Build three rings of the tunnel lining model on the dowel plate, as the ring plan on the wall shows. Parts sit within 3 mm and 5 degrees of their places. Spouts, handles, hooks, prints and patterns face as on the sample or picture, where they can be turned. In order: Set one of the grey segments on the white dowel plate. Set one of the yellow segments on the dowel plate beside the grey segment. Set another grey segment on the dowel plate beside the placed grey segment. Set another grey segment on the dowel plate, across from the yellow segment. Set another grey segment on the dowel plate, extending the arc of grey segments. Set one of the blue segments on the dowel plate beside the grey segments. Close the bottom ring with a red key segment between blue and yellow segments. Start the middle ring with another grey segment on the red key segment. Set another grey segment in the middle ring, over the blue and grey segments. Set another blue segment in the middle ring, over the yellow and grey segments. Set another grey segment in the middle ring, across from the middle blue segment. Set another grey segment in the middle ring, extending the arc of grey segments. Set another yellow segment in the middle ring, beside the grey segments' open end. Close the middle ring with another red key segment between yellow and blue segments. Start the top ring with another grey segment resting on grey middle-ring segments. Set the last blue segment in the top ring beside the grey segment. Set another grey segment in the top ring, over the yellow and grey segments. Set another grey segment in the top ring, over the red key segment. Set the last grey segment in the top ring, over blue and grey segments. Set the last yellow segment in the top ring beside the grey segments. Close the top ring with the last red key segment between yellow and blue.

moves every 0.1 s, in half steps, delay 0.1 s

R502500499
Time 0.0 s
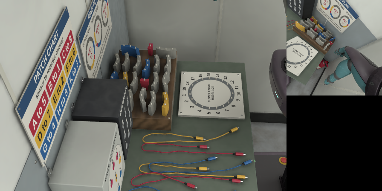C546 R574699571500600500400500504096t515488623i521606624m504606625r487607622l472604602e587608497

B497497499
B489488495
B478476490
B468466486
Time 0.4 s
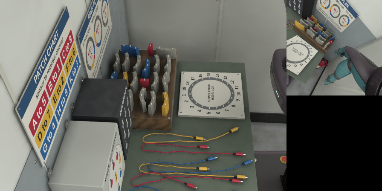C546 R577699573500600500400500505096t515488623i521606624m504606625r487607622l472604602e589608499

B462460484
B460458483
B462460484
B468466486
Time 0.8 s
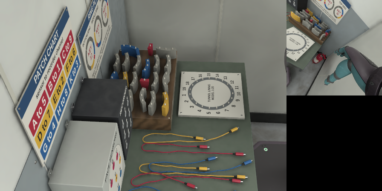C546 R600699593500600500400500510096t515488623i521606624m504606625r487607622l472604602e605608516

B477475489
B487486494
R495498494
hold
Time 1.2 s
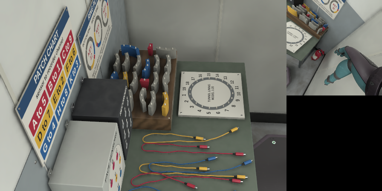C546 R612699603500600500401500512096t515488623i521606624m504606625r487607622l472604602e618608528

hold
hold
hold
hold
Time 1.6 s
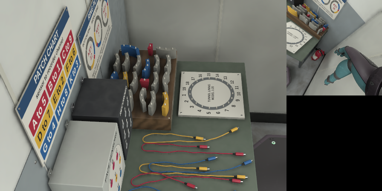C546 R611699602500600500401500512096t515488623i521606624m504606625r487607622l472604602e618608528

hold
hold
hold
R502510499e500510500
R502526499e500528500
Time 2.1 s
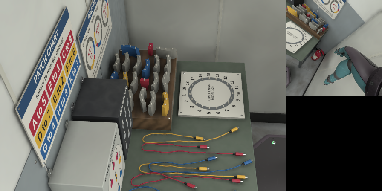C546 R611699603500600500401500512096t515488623i521606624m504606625r487607622l472604602e618608528

R502546499e498546501
R502558499e499556503
R502562499e499558503
R502554499e502556499
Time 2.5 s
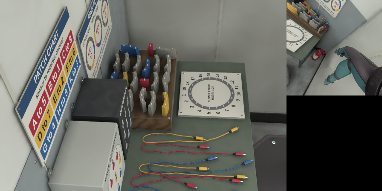C546 R611707603500600500401500512096t515488623i521606624m504606625r487607622l472604602e617614528

R502538499e503544496
hold
hold
hold
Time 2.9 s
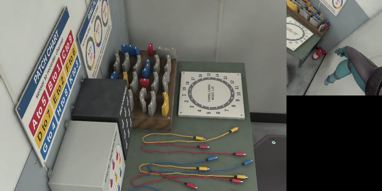C546 R611713603500600500401500512096t515488623i521606624m504606625r487607622l472604602e618621528

hold
Rm500499500
Ri498500500m500488501r500494501l500499500
Ri496500500m500457488r500467498l502482507
Ri495500500m502442464r502438474l505451500
Rm502456455r502445453l507438474
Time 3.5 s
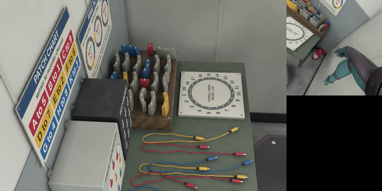C546 R611713603500600500401500512094t515488623i519606624m504588625r487595623l472600604e618622528

Ri498500500m502481466r503470452l505457455
Rm501495485l503484459
Rm500498493l500499480
Rm500500495
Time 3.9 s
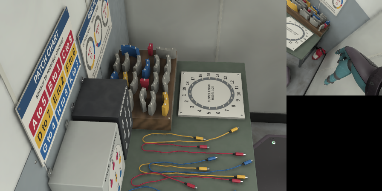C546 R611713603500600500401500512071t515488623i516605624m506544579r490540572l478538567e618622528

R496502496t500510501i500490501r500501496l500501498
R487504491t500512501i500489501
R468508485500498500500t500514501i500486501
R444514474500496500500t500512500i500487500
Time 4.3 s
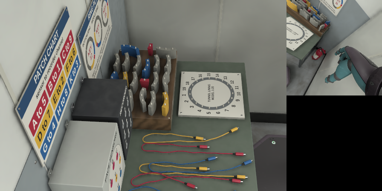C546 R611713602500600500401500512059t515496624i516596625m506544574r490540567l478539560e618622527

R418520463501494502500t500513500i500487500
R398526453501494502500t500513500i500488500
R384530444501494502500t500512500i500488500
R376532441501494502500t500510500i500488500
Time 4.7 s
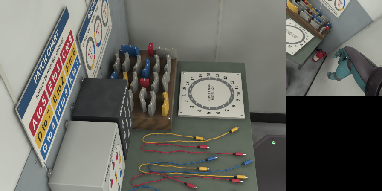C546 R599716597500600500400500510036t515511624i516581625m506544574r490541566l478539560e616621523

R376532441501494502500t500509500i500490500
R375532442501492502500t500508500i500495500
R376532441t500501499i500497499
R375532442499492503500t501512497i501485496m500500498r500500498l501500498
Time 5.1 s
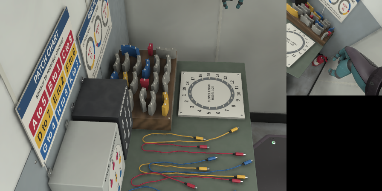C546 R578722588499600500400499506018t515523625i516569625m506544574r490541566l478539560e613622517

R376532441t500502500i500498500m500499500r501500500l501500500
R376532441501492502500t501512498i501490498m500500498r500500498l501500498
R376532441501492502500t499499501i499503501m500500501r500500501l500500501
R376532441501492502500t500496501i499506501
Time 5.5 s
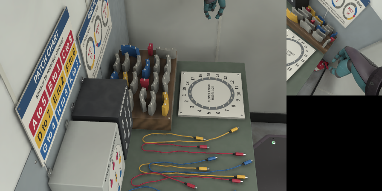C546 R557727578499600500400499502007t516530623i516561624m506543573r490541566l479539559e606625513

R375532442499494503500t499494502
R375532442499494503500
R375532442501494502500t500499500
R376532441501492502500
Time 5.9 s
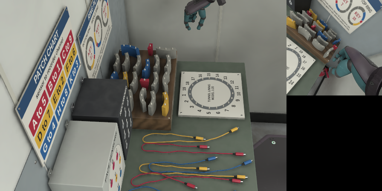C546 R536733569498600500400498498013t515527625i515567625m506544574r490541566l479539560e597630510

R376530441
R377530443499494503500
R380532444500494504500
R386532448500492504500
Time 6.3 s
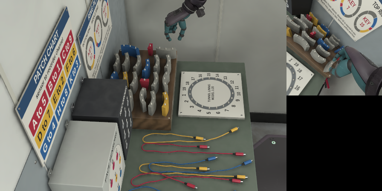C546 R516738559498600500400498494014t515527624i515567625m506544574r490541566l478539560e588638506

R406534456
R436538470501496502500
R465536484
R486528494
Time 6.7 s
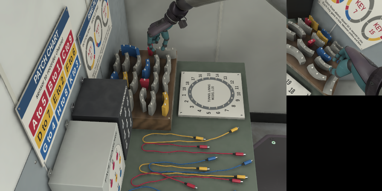C546 R499744552497600500400497491014t515527624i515567625m506544574r490541566l478539560e580647504

R497518499
hold
hold
hold
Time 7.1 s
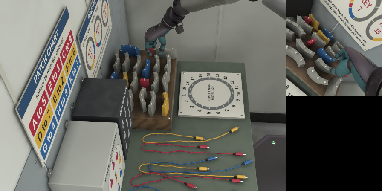C546 R497748551497600500401497490014t515527624i515567625m506544574r490541566l478539560e578649505

hold
hold
hold
R503496501
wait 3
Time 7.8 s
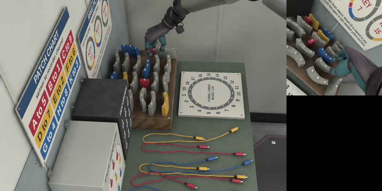C546 R497748551497600500401497490014t515527624i515567625m506544574r490541566l478539560e578649505

R512502501t500502500i500498500
R521510501t500506499i500496499r500500499l500500499
R521528503t500502500i500499500r500499500l501500500
R514542502t501507499i501494499m500500499r500500499l501500499
R507546501498500501500t500498501i500502501m500500501r500500501l501500500
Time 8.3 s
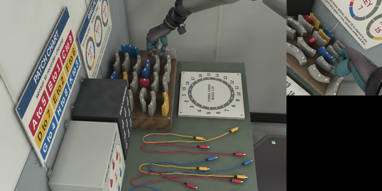C546 R499749551497600500401497490009t515530624i516565625m506544574r490540566l479539559e578649505

R503538501t500505499i500496499m500500499r500500499l500500499
R503524501t499496501i499503501m500500501r500500501l500500501
Rr499500500
Rr500500501
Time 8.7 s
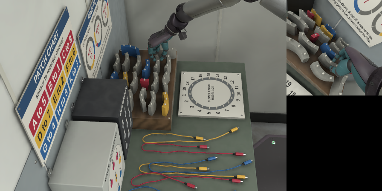C546 R500756551496600499401496490006t515532624i516563625m506544574r490540566l479539559e576652507

hold
hold
Rt500507500i500494500r500500499
hold
Rt500507500i500494500
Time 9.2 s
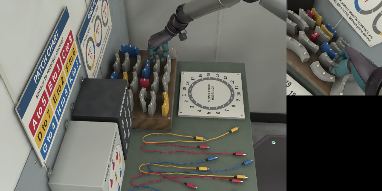C546 R500757551496600499401496490006t515532625i515563626m506543574r490540566l479539560e576652507

Rt500502499
Rt501506498i501493498m500500499l500500499
Rt501510496i502489496m500500497r500500497l500500497
Rt501513496i502487496
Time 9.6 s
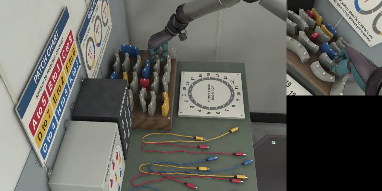C546 R500757551496600499401496490003t515533625i515560626m506544574r490540566l479539559e576652507

Ri502489496m500500497r500500497l501500497
R503492501m500500497r500500497l501501498
R503482501t502513496i502489496m500500497l501501498
R501462502m500500497r500500497l500500498
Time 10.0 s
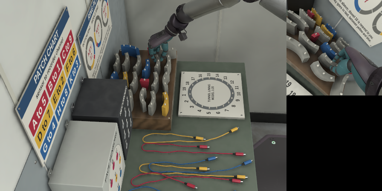C546 R500756551496600499401496490003t514534624i516560625m506544570r490540562l479540556e576652507

R500438500m500500497l500500498
R505414497500502500500t502512496m500500497r500501497l500500498
R513400494500506500500
R534408478500514500500m500500497r500501498l500501498
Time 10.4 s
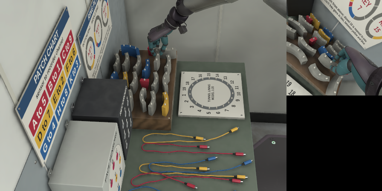C546 R500746551496600500400496491003t515534624i516560626m506544566r490540559l479540553e579648505

R559438461500526500500
R583474443498536501500
R596502434497542499500m500501498r500501499l500501499
R602518431497546499500
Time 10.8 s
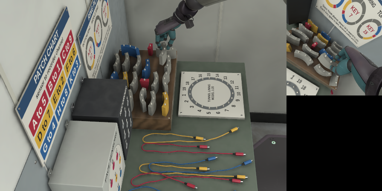C546 R509737544495600500400496506003t515534624i516560626m507544564r490541557l478541552e589637497

R602528431497546499500
R603532428498548501500r499501499
R605536429497546499500
R607540428497546499500
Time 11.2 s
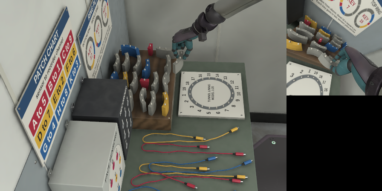C546 R525741533495600499405495532003t515534624i516560626m507545563r490542556l478542551e601629488

R608542430497546499500
R605544429497548499500
R604544430498548501500
R604546430498548501500
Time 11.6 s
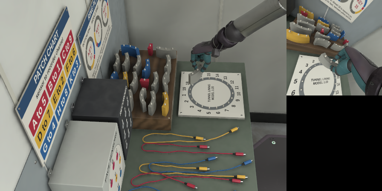C546 R542748521495600499417496556003t515534624i516560626m507545563r490542556l478542551e610630472

R603548433498546501500
R599548434498544501500
R591550441498540501500
R572548452500532500500
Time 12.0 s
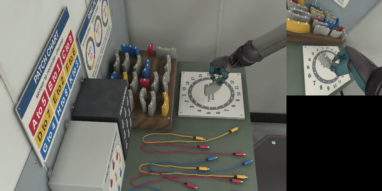C546 R559756509494600500435496576003t515534624i516560626m507545563r490542556l478542551e620637452

R547546469500522500500
R524538486
R509528496
R504516500
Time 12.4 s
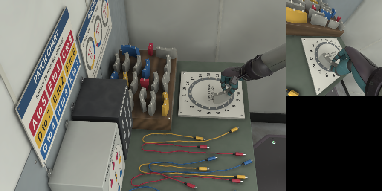C546 R566764504493600501445496583003t515534624i516560626m507545563r490542556l478542551e626644443

hold
hold
R501500502
hold
hold
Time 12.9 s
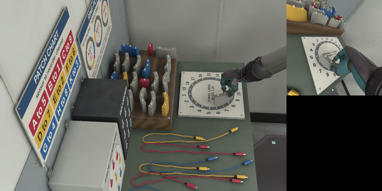C546 R567765504494600501445496583003t515534624i516560626m507545563r490542556l478542551e625647441

hold
R501506502
R503512501499502503500
R503520501t503512497r500501500
R503524501
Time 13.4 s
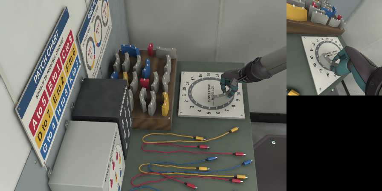C546 R566766504494600500445496583003t515534624i516560626m507545563r490542556l478542551e624648440

R501526502501500502500
R501526502
R502522499
R502518499
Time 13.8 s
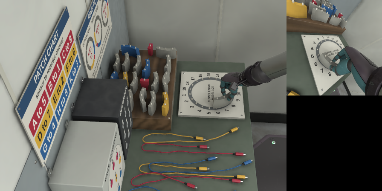C546 R566771504492600501445495584003t515534625i516560625m507545563r490543556l478542551e622654437

R500512500
R500510500
hold
hold
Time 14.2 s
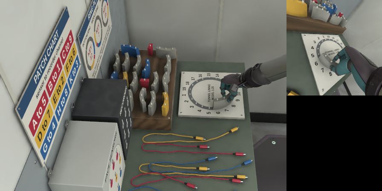C546 R566772504492600501445495584003t516535624i516560625m507545563r490543556l478542551e622656436

R500506500t501506498i501494498
R500504500t499500500i500499500
R500502500t500498500i500502500
R501498502t500496500i500504500
R501486502t500492500i499506500m500500502r500499502l500499501
R499472503i499506500m500497504r500500504l501498505
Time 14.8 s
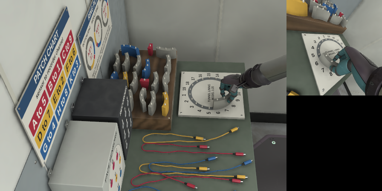C546 R566772504492600501445495584006t515532624i516563625m507545563r490543556l478542551e622656435

R487456500500492500500t500496500i500502500m500498507r500499504l500499503
R470444497499484498500m500500505r500497504l501499505
R443446493498470496500i500499500m500501505r500498504l501499504
R423452490498460496500m500500505r500499505
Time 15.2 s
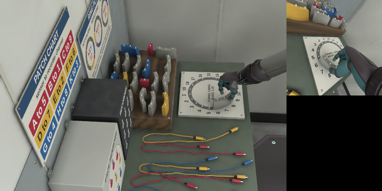C546 R564767503493600500442495582014t515526624i516568626m507543569r490541561l478540555e624649440

R409462488498454496500l500500502
R404464488498452496500
R404466488500450496500r500500501l500500501e449456582
R405464490500450496500e449454595
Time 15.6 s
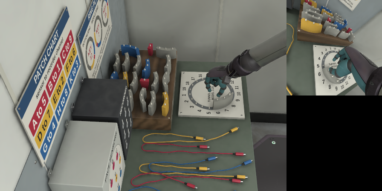C546 R551760501496600498425498566014t515526624i515568626m507543573r490540565l478539559e618640451

R404464488500450496500e449452613
R405466490500452496500e448452636
R412468490500454496500e452456650
R419468491498460496500e457466658
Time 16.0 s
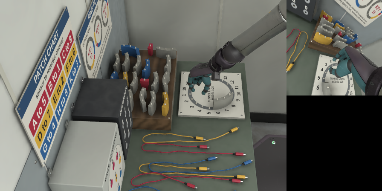C546 R535755499500600498409501542014t515526624i515568626m507543574r490540566l478539560e609632468

R426468490499462498500e461476663
R426468490499462498500e463490662
R424468491502462499500e465506657
R421468490501460497500e464522646
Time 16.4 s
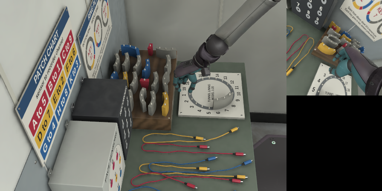C546 R522750497503600498402503520014t515526624i515568626m507543574r490540566l478539560e602628495

R420470489501460497500
R435482490499466498500
R454504494499474498500
R476518496
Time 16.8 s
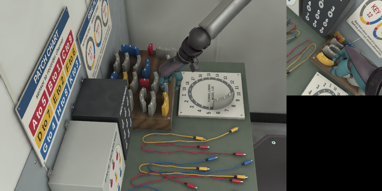C546 R509746495505600500400505498014t515526624i515568626m507543574r490540566l478539560e596632516

R490520498
hold
hold
R503502501
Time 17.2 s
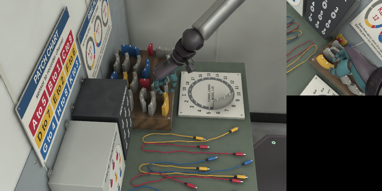C546 R506749495506600501401506492014t515526624i515568626m507543574r490540566l478539560e592636520

hold
hold
hold
R502506499
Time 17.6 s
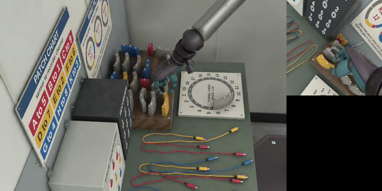C546 R506749495506600500401506492014t515526624i515568626m507543574r490540566l478539560e592636520

R504514498499498503500
R504528498
R504538498
R503538501500500500500
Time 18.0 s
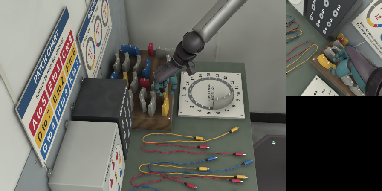C546 R506752494505600500401505491014t515526624i515568626m507543574r490540566l478539560e591636519

R503530501
R503518501
hold
hold
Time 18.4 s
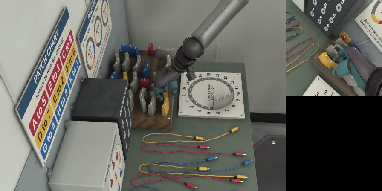C546 R506757494505600500401505491014t515526624i515568626m507543574r490540566l478539560e588639516

hold
Rt500505500i500495500
hold
Rt500505500i500494500
Rt500504500i501494500
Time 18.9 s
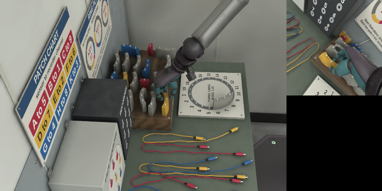C546 R506757494505600500401505491009t515530624i515564626m507543574r490540566l478539560e588639515

Rt500504500i501494500
Rt500504500i500499500
Rt500504499i500495498
Rt500508497i501491496m500501498r500500498l501500498
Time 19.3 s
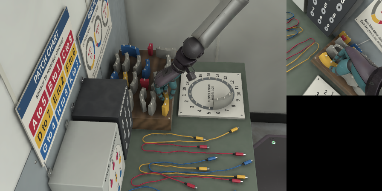C546 R506757494505600500401505491004t515532625i516561626m507543574r490540566l478539560e588639515

R501496502t501511496i502487495m500500497r500500497
R503488501i502488496m500500497l501500497
R506478504i502489497m500500497r500500497
R531474513m500500497r500500497l501500498
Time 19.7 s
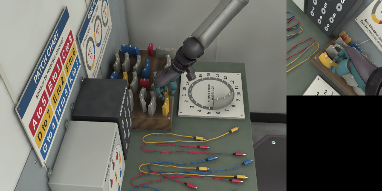C546 R506757494505600500401505491003t515533624i516559625m507543571r490540563l479539557e588639516

R560478526500502500500m500500497l500500498
R591486539498504501500m500500497r500500497l500500498
R614492548
R625496553497504499500m500500497r500501497l500501498
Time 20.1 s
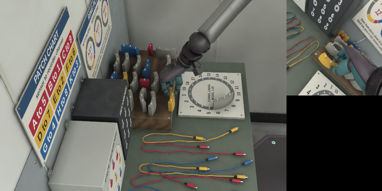C546 R513753497505600500400505492003t515533624i516559626m507544568r490540560l479539555e594633515

R629496556497504499500
R629498556497506499500m500500497l500501498
R631498555497504499500e561464483
R631498555497504499500m500501498r500501499l500501499
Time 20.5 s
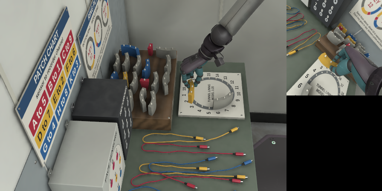C546 R534753506504600499400504494003t515533624i516559626m507544564r490541558l478540553e605625511

R631498555497504499500
R631498555497504499500
R630500553497504499500t502511497r499501499l500501499
R623500552497504499500
